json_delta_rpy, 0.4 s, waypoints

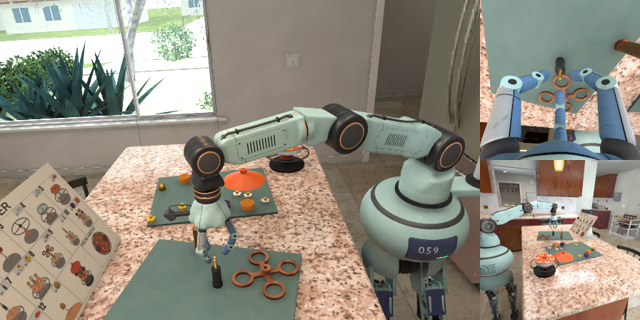R 278 -640 1034, 0 -1 -100, -93 36 -1, 38, tips 0 -27 147, 24 14 147, -23 14 147. Base. Camera 962 -527 1590, -91 -4 -42, -2 100 -6

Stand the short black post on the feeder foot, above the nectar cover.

{"arm": {"position": {"x": -0.1, "y": 1.6, "z": -59.2}, "rotation": {"roll": -0.3, "pitch": -0.1, "yaw": 0.0}, "index": {"index_x": -0.1, "index_y": -0.1, "index_z": 0.0}, "middle": {"middle_x": 0.1, "middle_y": 0.0, "middle_z": 0.1}}}
